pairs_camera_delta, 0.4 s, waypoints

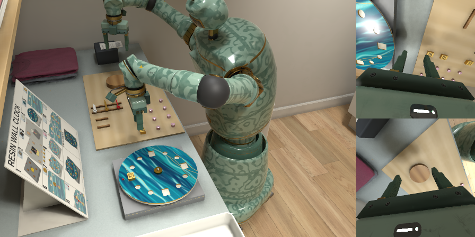R -280 -328 1524, -2 80 60, 100 7 -7, 80. L -139 13 1161, 1 80 60, -31 -56 77, 44. Base. Camera 820, 1 -80 -60

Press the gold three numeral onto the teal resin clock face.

R: position x=+0 y=+0 z=+1 | L: position x=+2 y=-11 z=+76 rotation rx=+0.3 ry=-0.3 rz=+0.3 | base forward=+0 left=+0 turn_left=+0.0
